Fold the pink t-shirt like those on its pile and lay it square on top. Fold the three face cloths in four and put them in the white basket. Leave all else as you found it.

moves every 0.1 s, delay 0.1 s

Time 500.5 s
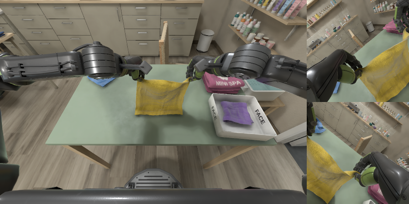C551 R535579341485597521481477595001t514542622i522558625m505559626r488552622l473554610e617551276 L483579341516597521476524406000t517455621i522440626m504443625r488447622l472445609e393544297 E500552

R500516517499500499500 L499516518
R500515517 L500516518
R500515517e494505507 L500516517500500500500
R500515518500500500500e494505507 L500516517499500500500
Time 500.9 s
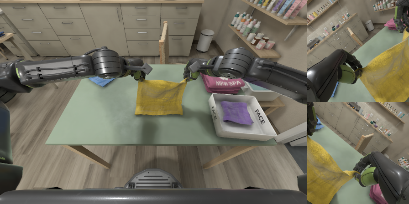C551 R535588350485597519481478596001t514542622i522558625m505559626r488552622l473554610e614555279 L483588350516597519476523406000t517455621i522440626m504443625r488447622l472445609e394548298 E500552

R500516518499500500500e495504507 L500515518
R500516517 L499515518
R500515517 L499515517500500500500e506504504
R500515517 L500515517e506503504
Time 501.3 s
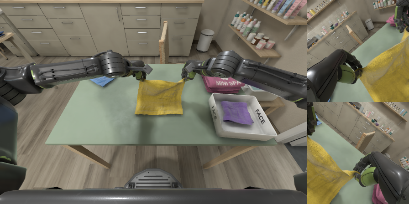C551 R535594358485597518481479596001t514542622i522558625m505559626r488552622l473554610e612556282 L483594358515597518476521405000t517456621i522440626m504443625r488447622l472445609e397552300 E500552

R500515517500500500500 L500515518500500500500e507509504
R500515518 L500515518e507509504
R500515518 L500515518
R500516517 L500516517500500500500
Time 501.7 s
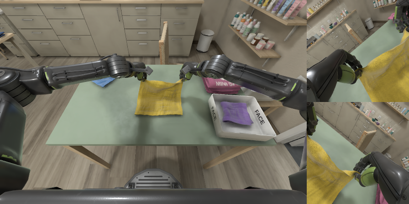C551 R535603366485597518481480596001t514542622i522558625m505559626r488552622l473554610e609559285 L484603366515597517476521405000t517456621i522440626m504443625r488447622l472445609e400555301 E500552

R500513518 L500513518
R500514518 L500515518
R501515518 L500515518
R500514516 L500513517
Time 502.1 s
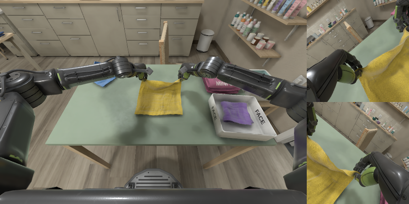C551 R536608373485597518481480596001t514542622i522558625m505559626r488552622l473554610e605563289 L484609373515597517476520405000t517456622i522440626m504443625r488447622l472445609e404559303 E500552

R500512515 L500512515
R500510513 L499510513
R500508510 L499508510
R500506507 L500506507
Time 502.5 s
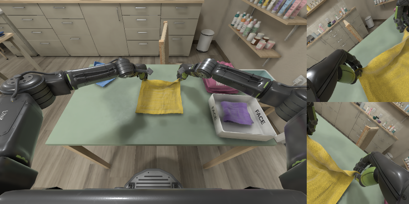C551 R536615381485597518481480596001t514542622i522558625m505559626r488552622l473554610e600566292 L484615381515597517476520405000t517456622i522440626m504443625r488447622l472445609e408562305 E500552

R499504505 L500504505
L500501502
R500499500
hold
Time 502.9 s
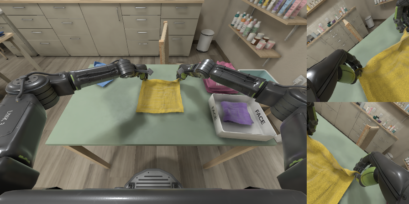C551 R536617383485597518481479596001t514542622i522558625m505559626r488552622l473554610e598567293 L484617383515597517476520405000t517456622i522440626m504443625r488447622l472445609e410563305 E500552

hold
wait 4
R499495496 L499496497
R499492493 L498493494
R499488489 L498489489
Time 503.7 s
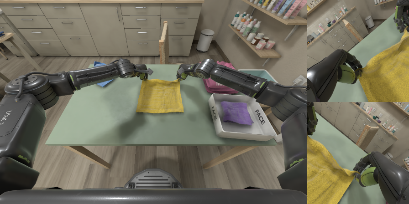C551 R536616382485597518481479596001t514542622i522558625m505559626r488552622l473554610e599567292 L484616382515597517476520405000t517456621i522440626m504443625r488447622l472445609e410563305 E500552

R499486486500500499500 L497487486e491491497
R499485482 L496486483
R499485480 L497486480
R498487478 L497487479
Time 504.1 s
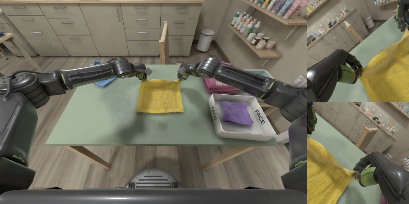C551 R536611376486597518481479596001t514542622i522558625m505559626r488552622l473554610e602565290 L483611376515597518476521405000t517456621i522440626m504443625r488447622l472445609e405560304 E500552

R498488477 L497489478
R499490476e510493492 L497491477
R498491475 L497492477
R498494475 L498495476
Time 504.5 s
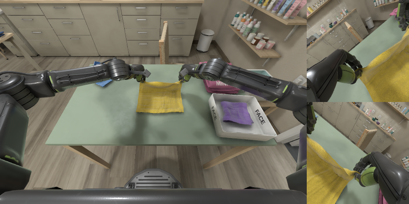C551 R535606366486597518481479596001t514542622i522558625m505559626r488552622l473554610e607562286 L482606367515597518476521405000t517456621i522440626m504443625r488447622l472445609e400558301 E500552

R498498476 L498498476e491499494
R499502475 L498503476e491499494
R499505475 L498506477
R499508476 L498508477
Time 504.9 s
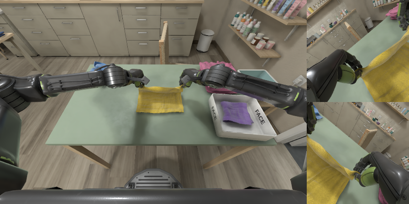C551 R535606356486597518481479596001t514542622i522558625m505559626r488552622l473554610e611562282 L481607357515597518476521405000t517456621i522440626m504443625r488447622l472445609e396558299 E500552

R498509477 L498509477
R498511478499500500500 L498511478499500500500
R498513478 L498512480
R498514479499500499500 L499513481499501500500
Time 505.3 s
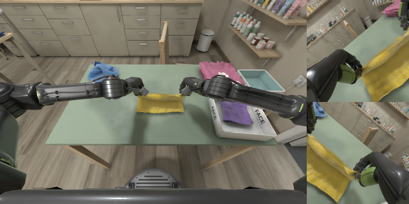C551 R534610347486597518481480596001t514542622i522558625m505559626r488552622l473554610e614564278 L480611349515597517476521405000t517456622i522440626m504443625r488447622l472445609e393561296 E500552

R499515480498500499500 L499514481498501501500
R500514483 L499514483
R500513486499500500500 L500512485499500500500e499505498
R499510489499499500500 L500509489499500500500
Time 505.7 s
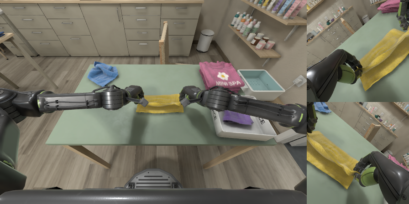C551 R534617338487598516481482597001t514542622i522558625m505559626r488552622l473554610e615568275 L480618340515598515475518405000t517456622i522440626m504443625r488447622l472445609e391565294 E500552

R499506493 L500506493
R500503496499500500500 L499503496
hold
hold
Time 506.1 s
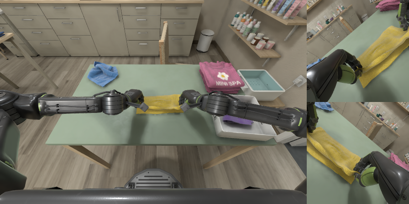C551 R533620336486598515480483597001t514542622i522558625m505559626r488552622l473554610e616569273 L480620338515598514475518405000t517456622i522440626m504443625r488447622l472445609e391567294 E500552

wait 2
R500502499 L500501500499500500500
R500505498499500499500 L500504500498500501500
R499506497498500499500 L500505500498500501500
R500506498498500500500 L500505499498500500500
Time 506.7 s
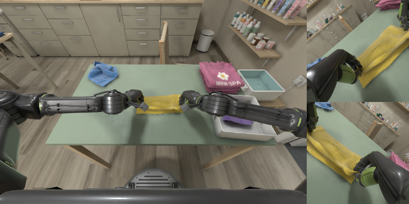C551 R534621336487598514480484597001t514542622i522558625m505559626r488552622l473554610e615569274 L480621338514598513475516404000t517456622i522440626m504443625r488447622l472445609e391567294 E500552

L500503499
hold
R499499498
hold
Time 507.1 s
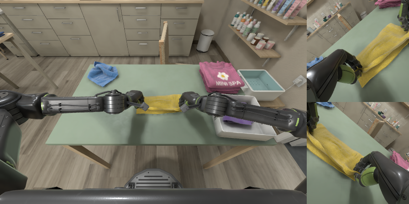C551 R534623335487598512480486597001t514542622i522558625m505559626r488552622l473554610e615570274 L480623338514598511475514404000t517456622i522440626m504443625r488447622l472445609e392567294 E500552

Rt503516494
Rt502509497i499492497m499497498r500504500l499504500 Lt500494497i498508497m500502499r500496500l500497500
R499499500t501495500i499502499m499504499r500511500l500508500 Lt498508501i499499499m500495500r499490500l499491501
Rt501485502i499509500m500508500r500510500l499513500 Lt498517503i499493500m500490501r500490500l500490500
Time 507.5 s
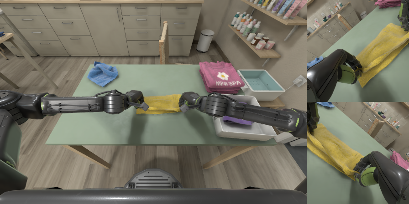C551 R534623335487598512480486597001t514542622i522558625m504560626r488553621l473555610e615570274 L480623338514598511475514404000t517456622i522440626m504443625r488447622l472444609e392567294 E500552

Rt501483502i500510500m500508500r500512500l500511500 Lt498519503i500491500m500489500r500488500
Rt501486502l501507500 Lm500493500l501493499
Rt500494501i500503500m500502500l501504500 Lt500506500i500497500m500498500l501494500
Rt500499500 Lt500501500
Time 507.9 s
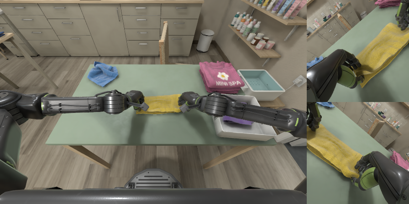C551 R534623335487598512480486597026t515527624i521568625m504568625r488566621l472568610e615570274 L480623338514598511475514404027t515474624i521432625m504432625r488433622l472434609e392567294 E500552

Ri500499500
R500499498
R501500496 L499499498
R501500496 L499499497
R500499496 L499499496
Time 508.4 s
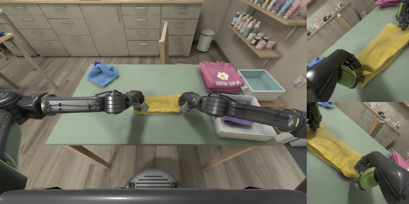C551 R534623335487598512480486597027t515526624i521568625m504568625r488568621l473570610e615570273 L480623338514598511475514404028t515475624i521432625m504432625r488432622l473430609e392567294 E500552

R500499496 L499500496
R501499496 L499500497
R501500496 L499499497
R500500496 L499499497
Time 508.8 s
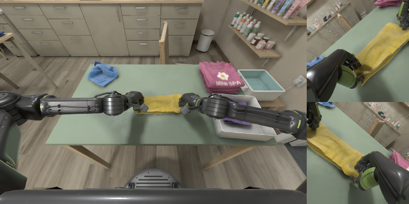C551 R534624334487598512480485597027t515526624i521568625m504568625r488568621l473570610e616570273 L479623337514598511475514404028t515475624i521432625m504432625r488432622l473430609e391568294 E500552

hold
hold
hold
R500491499498499499500t500499500i500501500r500501500l500501500e500491504 L500492500498500501500m500499500
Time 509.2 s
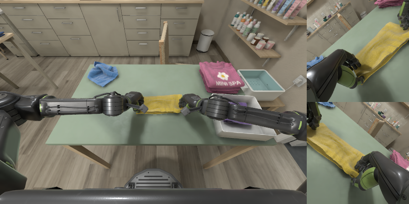C551 R534624333487598512481485597027t515526624i521568625m504568625r488568621l473570610e616570272 L479623336514598511475514404028t515475624i521432625m504432625r488432622l473430609e391568293 E500552

R501484499497499499500m500501500r500502500l500502500 L500485500497500501500t500501500i500499500r500499500l500499500
R501481499497500499500 L501481501497501501500
R501481499497500499500t500498500i500502500m500502500l500502500 L500482501497501501500t500502500i500498500m500498500r500498500l500498500
R501481499497499499500r500501500 L500482501497500501500t500501500i500499500m500499500
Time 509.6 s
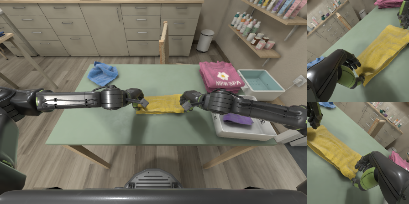C551 R535618332488599508480490597028t515525624i521569625m504569625r488570621l473571610e616566273 L479617337513599507474510404029t515475624i521431625m504431625r488431622l473429609e391564295 E500552

R501482499497499499500i500501500 L500483501497500501500e502486504
R501488499 L500489500e500490502
Le501496501
hold
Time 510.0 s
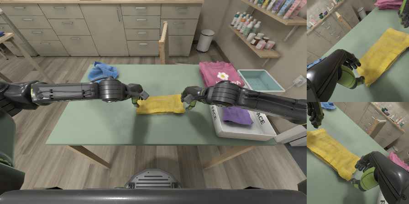C551 R535612332489599504479493597031t515524624i521570625m504570625r488570622l473572610e617563274 L479612337511599503474506404031t515476624i521430625m504430625r488429622l473428609e392559296 E500552

hold
R497497500500498500500 L497497499501502500500
R495495500499494499500t500501500m500499500r500499500 L493495499501504500500
R492493501499490499500 L487493500501506500500
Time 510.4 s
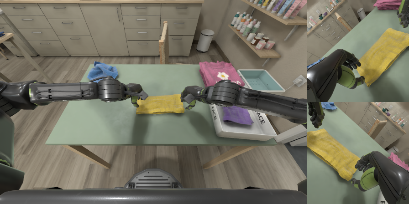C551 R535612332489599504476494597031t515524624i521570625m504570625r488571622l473572610e617562274 L478612337511599504472507404031t515476624i521430625m504430625r488429622l473428609e391559295 E500552

R490492501499488498500l500499500 L483491500501508500500
R487491502498485498500t500505499i500498499m500499499 L481490500501510500500
R484491502498483497500t500499500i500501500m500499500r500499500 L479489500501512501500
R482492503498482497500t500503500i500498500m500499500 L478490500502512501500
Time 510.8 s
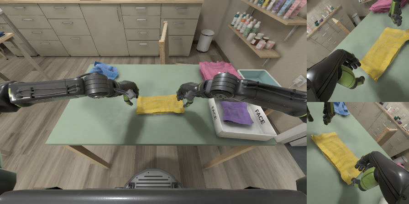C551 R531609333491600500460497592029t515525624i521570625m504569625r488570621l473572610e615560277 L472609337511599504462508408031t515476624i521430625m504430625r488429622l473428609e384556289 E500552

R480493503498482497500t500499501l500499500e488493517 L478490500502512500500
R479494503498482498500t500504500e484492519 L479491500501512500500
R478495503498482498500t500499500i500501500r500499500 L479492501501512501500
R478496503498483497500t500499500i500499500m500499500 L480494501502512501500
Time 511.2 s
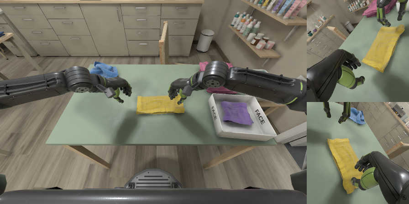C551 R523606334497600495437502577026t515526624i521568625m504568625r488569621l473571610e610558285 L463605338511599504445509417031t515476624i521430625m504430625r488429622l473428609e377552280 E500552

R477497502498483497500t500499500 L480495501502512500500
R476498503499483497500i500499500 L480495501502512500500
R475500503500482497500 L480495501502512500500
R473501503500482496500 L480496502502512500500
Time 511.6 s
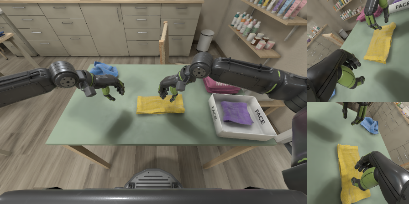C551 R511605336504600492417508555026t515526624i521567625m504567625r488568621l473571610e601557294 L453603339511599505430511430031t515476624i521430625m504430625r488429622l473428609e372551273 E500552

R470502503500483496500 L481496503502512500500
R468503504501483496500 L481496504502513501500
R467504504501482496500 L482497504501513501500e498499498
R466506504500482496500 L482497504501512500500
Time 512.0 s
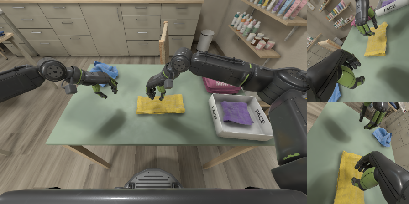C551 R498607338512599494406513531026t515526624i521567625m504567625r488568621l473571610e587557303 L445601341512599505418513445031t515476624i521430625m504430625r488429622l473428609e370552269 E500552

R465506504500483497500e456501515 L482497504502512500500
R466506503501485497500e457500512 L484498504502511500500
R470506503501486497500e461501508 L487498504502510500500
R478506502501489498500 L491498502501508500500
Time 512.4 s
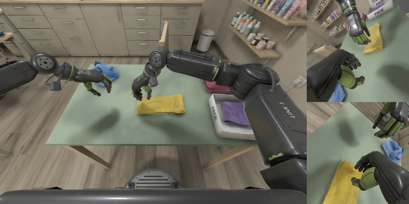C551 R485610340518598498402518509026t515526624i521567625m504567625r488568621l473571610e569558309 L438601343513599505410514458031t515476624i521430625m504430625r488429622l473428609e370552269 E500552

R485503501501493499500 L494498501501505501500
R493501500 L498499500
R499499500500499500500
L501499499500500500500
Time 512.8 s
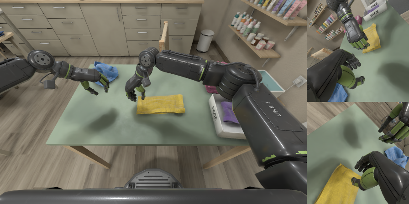C551 R478612341521598500402521498026t515526624i521567625m504567625r488568621l473571610e559559311 L435601344513599505407514466031t515476624i521430625m504430625r488429622l473428609e371553269 E500552

hold
hold
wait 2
R502499499 L502498499
hold
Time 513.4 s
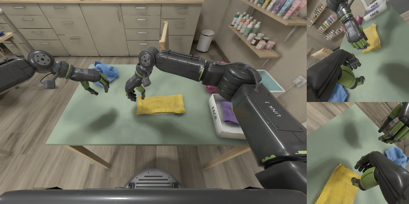C551 R478612341521598500402521498026t515526624i521567625m504567625r488568621l473571610e559559311 L434601344513599505407514466031t515476624i521430625m504430625r488429622l473428609e371553269 E500552

R502499499
hold
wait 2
R501506498
R501514498
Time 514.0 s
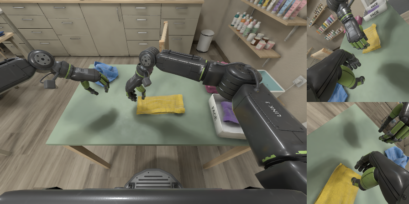C551 R478612341521598500402521498026t515526624i521567625m504567625r488568621l473571610e559559311 L435601344513599505407514466031t515476624i521430625m504430625r488429622l473428609e371553270 E500552

R501518499
R501517499
R501517498
R501516498
